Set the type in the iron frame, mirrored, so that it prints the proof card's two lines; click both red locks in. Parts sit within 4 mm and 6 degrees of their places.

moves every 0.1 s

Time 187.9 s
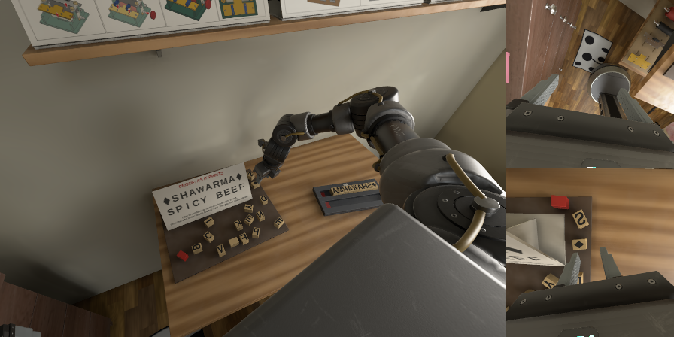C547 R506672396481595524579500561038e571573364 L378639254500600500582500558110e356521221 E465547

R474506503502511502500e474507504
R488508502
R495507501501502500500
R501506500
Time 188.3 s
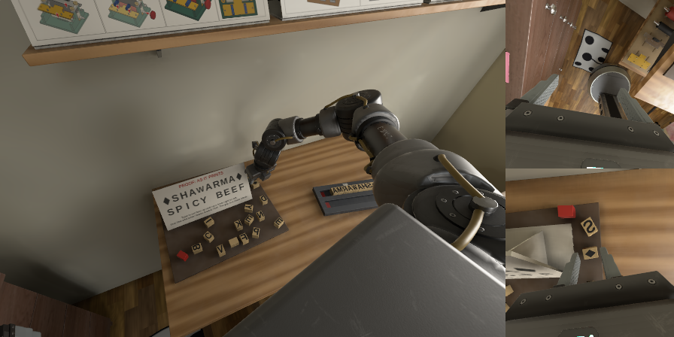C547 R501675397483595527584500555038e564575364 L378639254500600500582500558110e356521221 E465547

hold
R500500500
hold
hold
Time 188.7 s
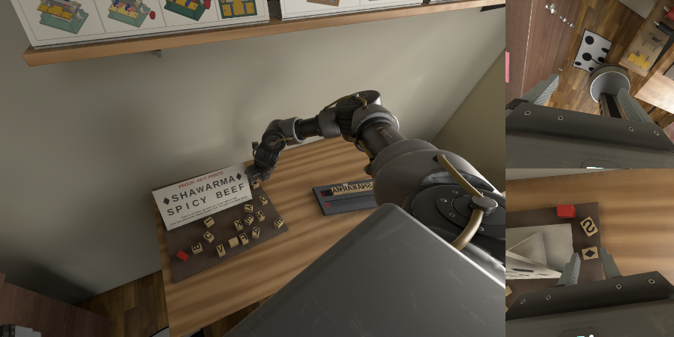C547 R501676397483595527584500555038e563576364 L378639254500600500582500558110e356521222 E465547

hold
R500507499500502501500
R500514498500503501500
R500516498500503500500
R500511499
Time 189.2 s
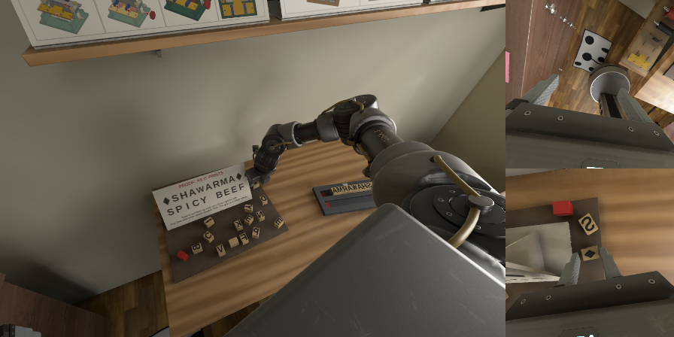C547 R501680396483595528585500552038e562579364 L377639254500600500582500558110e356521222 E465547

R499506500
R500504500500500500483
hold
R501501500
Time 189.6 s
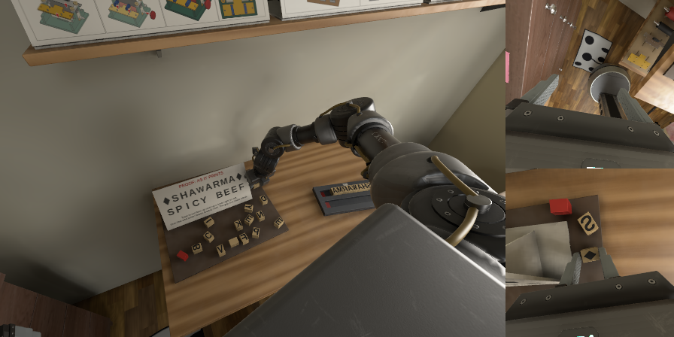C547 R501682396483595528585500552030e561580364 L378639254500600500582500558110e356521222 E465547

hold
hold
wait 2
R500495500
R501488500
